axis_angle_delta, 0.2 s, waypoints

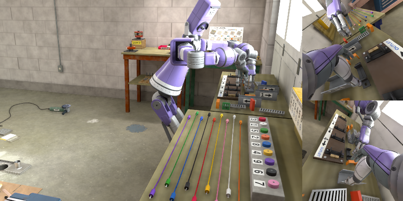R 420 -198 1031, 1 1 -100, 36 93 1, 68, tips 15 5 124, 24 89 126, 6 88 125, -10 40 66. L 472 -30 979, -1 0 -100, -9 100 0, 83, tips 15 2 124, 24 -96 125, 7 -96 125, -10 -40 66. Base. Camera 398 -2095 1499, -27 91 -31, 96 29 0

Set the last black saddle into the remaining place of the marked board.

right position: -0.1 0.1 0.0; rotation: -0.98 0.11 -0.17 0.1; gripper: 6.8; thumb: 0.0 0.0 0.0; index: 0.0 0.0 0.0; middle: 0.0 0.0 0.0; ring: 0.0 0.0 0.0
left position: 0.1 -0.3 -1.9; rotation: 0.16 -0.20 -0.97 1.6; gripper: 8.3; thumb: 0.0 0.1 0.0; index: 0.0 0.0 0.0; middle: 0.0 0.0 0.0; ring: 0.0 0.0 -0.1
base: 0.0 0.0 0.0
